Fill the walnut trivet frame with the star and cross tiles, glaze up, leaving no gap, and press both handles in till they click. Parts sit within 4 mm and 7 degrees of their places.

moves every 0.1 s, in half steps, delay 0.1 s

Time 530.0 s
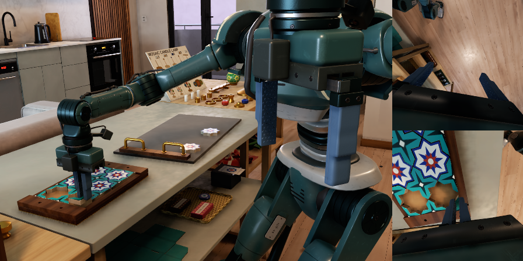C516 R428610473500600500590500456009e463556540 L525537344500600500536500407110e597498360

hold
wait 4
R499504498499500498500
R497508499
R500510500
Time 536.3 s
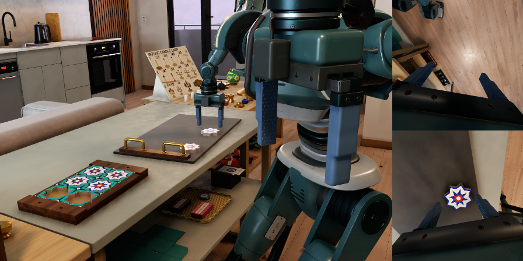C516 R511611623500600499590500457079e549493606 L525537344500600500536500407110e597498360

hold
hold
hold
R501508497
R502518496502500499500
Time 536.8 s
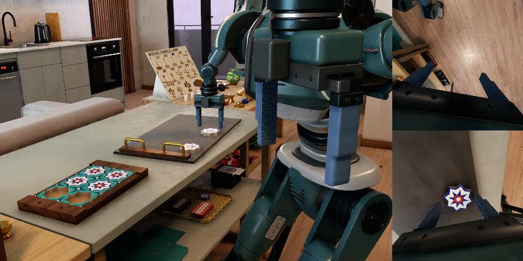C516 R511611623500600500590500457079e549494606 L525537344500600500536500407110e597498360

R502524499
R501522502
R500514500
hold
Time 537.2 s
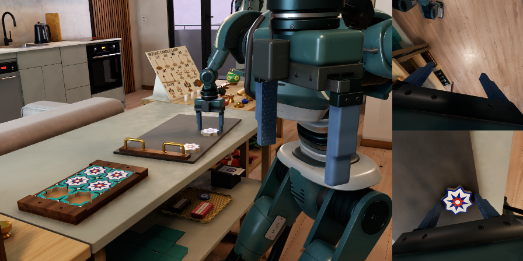C516 R511616623500600500590500457079e546496608 L525537344500600500536500407110e597498360

hold
R500500500500500500481
hold
hold
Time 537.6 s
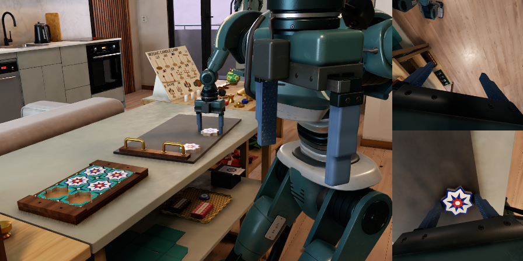C516 R511616623500600500590500457069e546496608 L525537344500600500536500407110e597498360

hold
hold
hold
R500484500
R498468497
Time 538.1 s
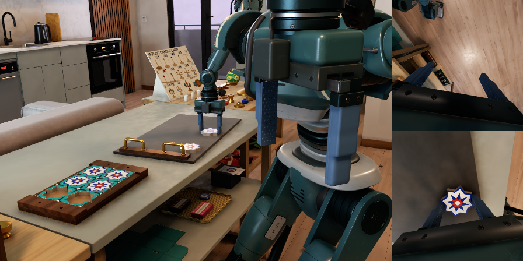C516 R511615623500600500590500457066e546495607 L525537344500600500536500407110e597498360

R487458484500498500500
R472456465500496500500
R452460441500494500500
R434466419500492500500
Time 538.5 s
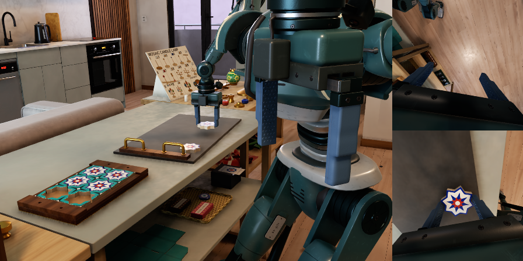C516 R505606615500600501592500460066e546489604 L525537344500600500536500407110e597498360

R424474406500492500500
R421480401498492501500
R420486400498492501500e451520513
R418488398498492501500e444536517
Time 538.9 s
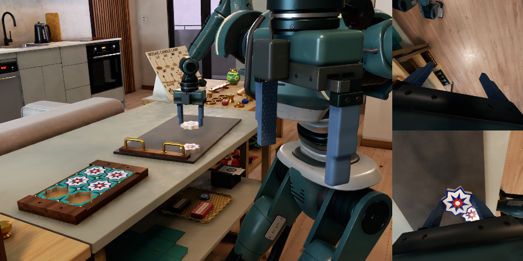C516 R489601594500600501594500466066e535488605 L525537344500600500536500407110e597498360

R417492399500492500500e438550522
R417496399500492500500
R417496399498492501500
R418496398498492501500
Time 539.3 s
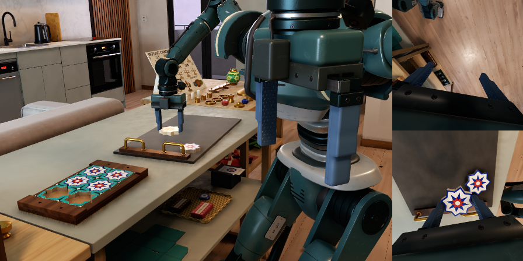C516 R471600572501600501596500472066e520501609 L525537344500600500536500407110e597498360

R418498398500492500500
R417500399500492500500
R418500398498492501500
R418500398499492503500
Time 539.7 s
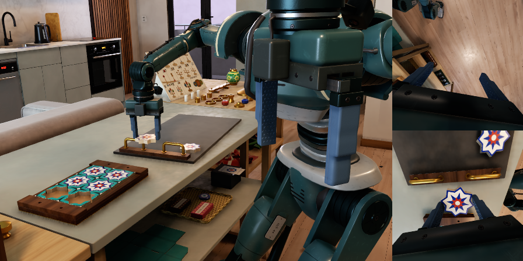C516 R453599550501600500597499477066e500527606 L525537344500600500536500407110e597498360

R418500398501492502500e406604430
R418502398500492500500
R418502398500492500500
R421506399500492500500
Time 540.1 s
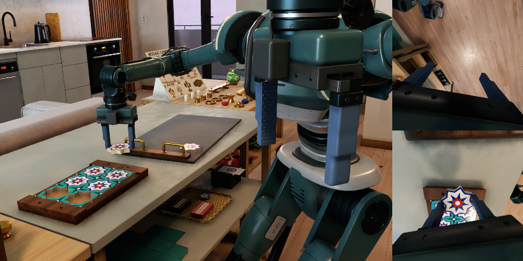C516 R436599528501600500599499483066e480546588 L525537344500600500536500407110e597498360

R420508397499492503500
R420510400499492503500
R422512403499492503500
R424516406499492503500
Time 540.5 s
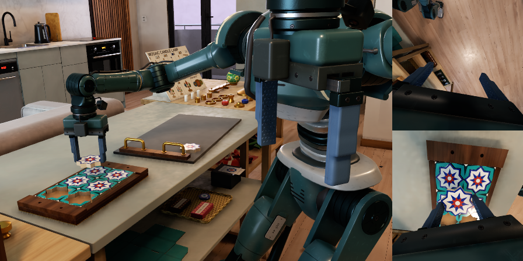C516 R419601506501600501599499489066e467553563 L525537344500600500536500407110e597498360

R433518417499492503500
R445520431498494501500
R458526451499496503500
R473530470501496502500
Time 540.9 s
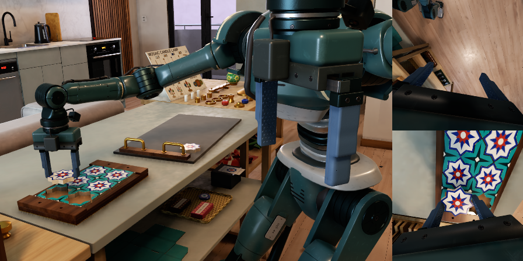C516 R407605490501600501600499493066e461552542 L525537344500600500536500407110e597498360

R484530487
R493524497
R498516501
R501506502
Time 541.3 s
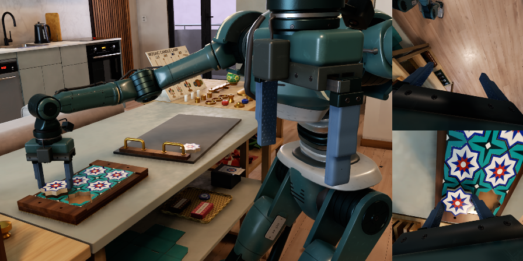C516 R405610488500600501600500494066e461552538 L525537344500600500536500407110e597498360

hold
hold
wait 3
R498500501
R497502502500498500500
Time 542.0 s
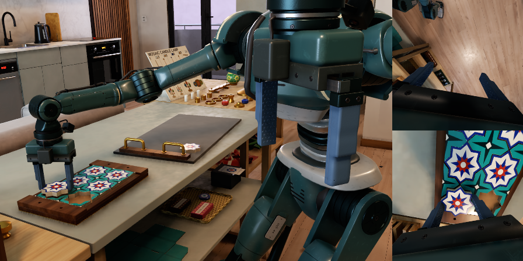C516 R405611489500600501600500494066e461553538 L525537344500600500536500407110e597498360

R498506501
R500508500
R500506500
R500504500
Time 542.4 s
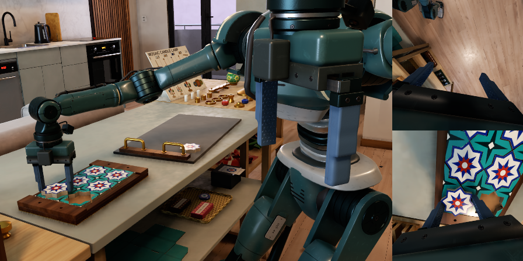C516 R405612489500600501600500495066e461553538 L525537344500600500536500407110e597498360

R500504500
R500504500
R500504500
hold
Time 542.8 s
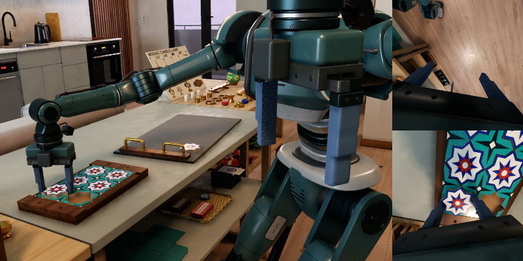C516 R405613489500600501600500495066e462553537 L525537344500600500536500407110e597498360

hold
hold
R500498500500500500515
hold
hold
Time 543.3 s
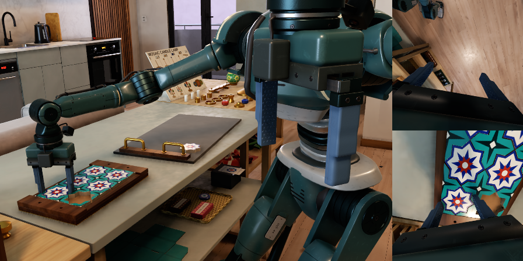C516 R405613489500600501600500495078e462553537 L525537344500600500536500407110e597498360

hold
hold
hold
R500486500
R501472502
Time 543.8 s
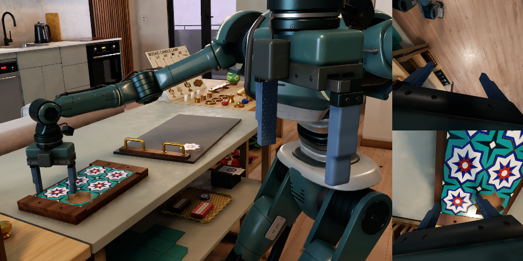C516 R405612489500600501600500495081e461553538 L525537344500600500536500407110e597498360

R514470515498500501497e497490535
R533476531
R554480553
R568480567499498498500
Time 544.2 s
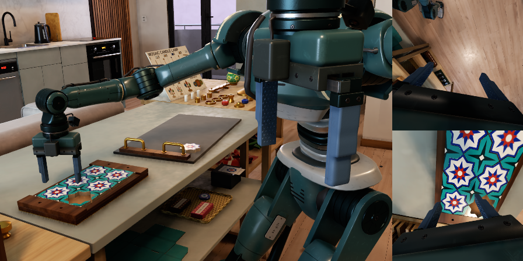C516 R411606495499600500600501495078e463553551 L525537344500600500536500407110e597498360

R582484580
R588486586501498497500
R590490589
R590492589
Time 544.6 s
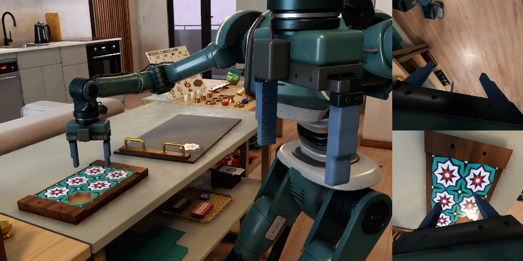C516 R429603514499600500600501496078e473552575 L525537344500600500536500407110e597498360

R590492589499498498500
R592492588
R592494588
R590496589501498497500
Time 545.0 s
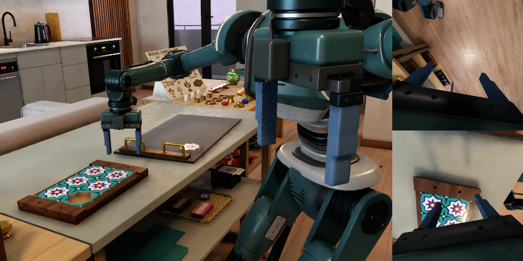C516 R449601533499600500600501497078e489541597 L525537344500600500536500407110e597498360

R588496590
R590498589500498500500
R590498589500498500500e592372535
R589498588e593376518
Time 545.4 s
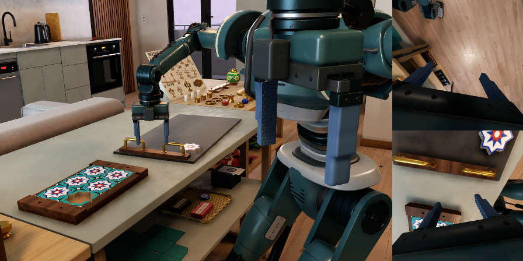C516 R468601553499600500600501499078e508516609 L525537344500600500536500407110e597498360

R588498586499498498500e588382499
R587500584
R576510575
R561522563
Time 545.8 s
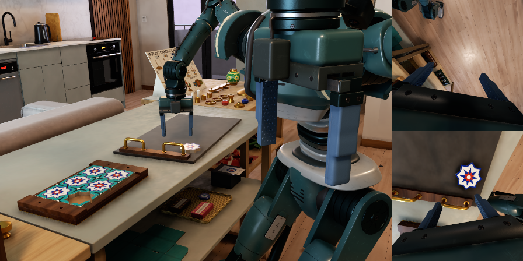C516 R486602570500600500600500500078e525493607 L525537344500600500536500407110e597498360

R543536544502498499500
R526542528
R512536511
R502524503500500500500
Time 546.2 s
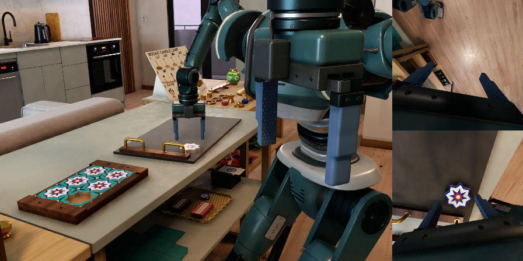C516 R492609577500600500600500501078e524493607 L525537344500600500536500407110e597498360

R500512500
hold
hold
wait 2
R499510498500502500500
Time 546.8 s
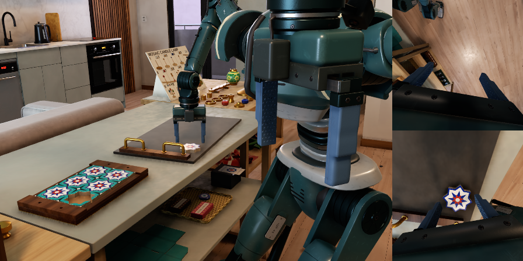C516 R492611577500600500600500501078e523494607 L525537344500600500536500407110e597498360

R499518496
R499522496
R500522500
R500514500
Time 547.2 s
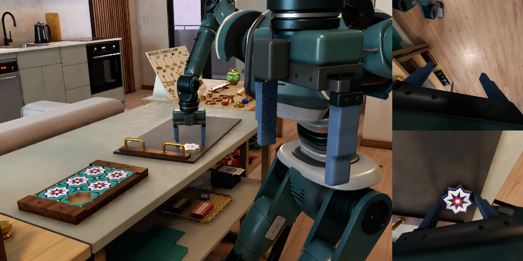C516 R492615576500600500600500500078e521498608 L525537344500600500536500407110e597498360

hold
hold
R500500500500500500482
hold
hold
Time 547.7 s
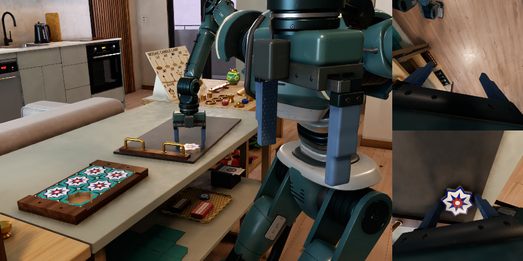C516 R492616576500600500600500500070e520499609 L525537344500600500536500407110e597498360

hold
hold
hold
R500484500
R499464498e522474493
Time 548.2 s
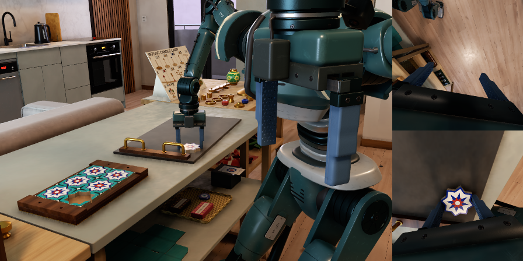C516 R492616576500600500600500500066e521498608 L525537344500600500536500407110e597498360

R491440494e534462490
R480428484500502500500e532462486
R469440470e514484493
R457464456
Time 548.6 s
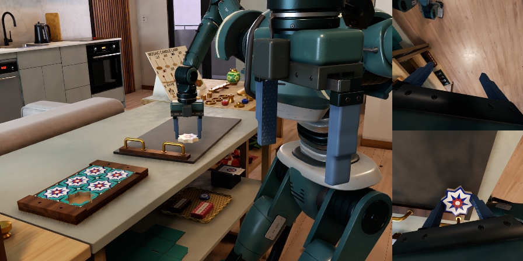C516 R489603574500600501600500499066e527491606 L525537344500600500536500407110e597498360

R445482435
R436494418500502500500
R429498403
R425500396
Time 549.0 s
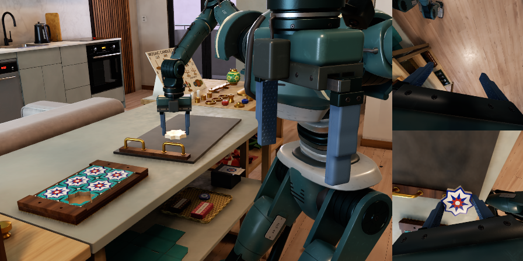C516 R477599559500600501600500498066e513507609 L525537344500600500536500407110e597498360

R423498395498502501500
R423498395
R425500394500502500500e403634432
R425502394e405610414
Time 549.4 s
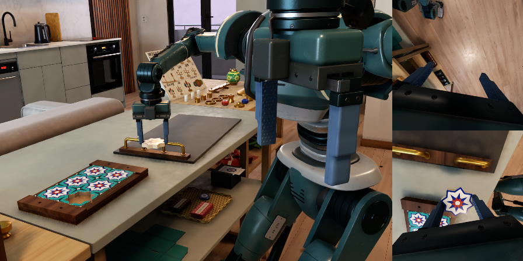C516 R461599536501600500600499497066e492538600 L525537344500600500536500407110e597498360

R424502392
R427504393499502503500
R427506393
R427508393
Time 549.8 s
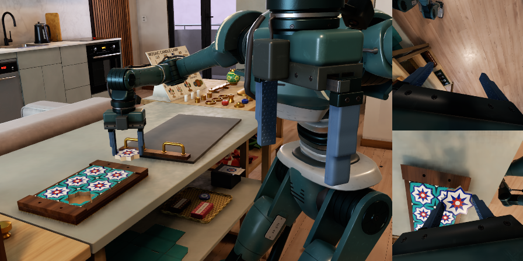C516 R445599513500600500600500496066e475554577 L525537344500600500536500407110e597498360

R429512396
R431516402498502501500
R438520414
R447524427
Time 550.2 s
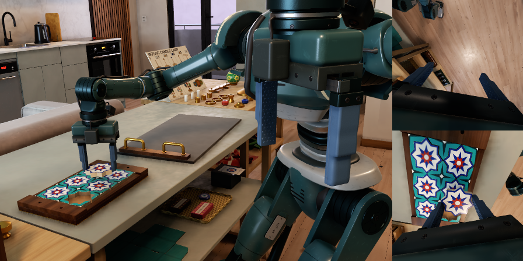C516 R430602491501600500600499494066e465557553 L525537344500600500536500407110e597498360

R462530446499500503500
R475534466
R487532484
R496524498
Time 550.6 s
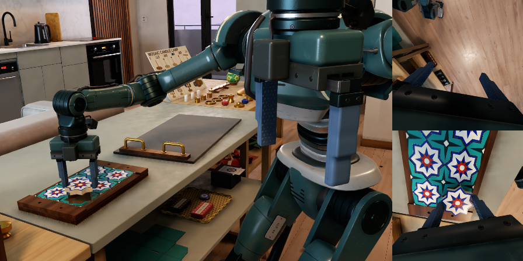C516 R423608480500600500600500494066e464558543 L525537344500600500536500407110e597498360

R498514501
hold
R500500500
hold
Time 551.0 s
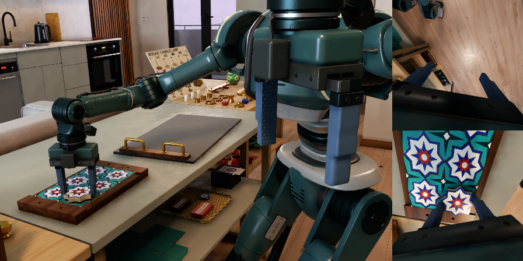C516 R422611480500600500600500494066e464558543 L525537344500600500536500407110e597498360

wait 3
R500500500
R501502502500502500500
R501504502
R500506500
R500506500
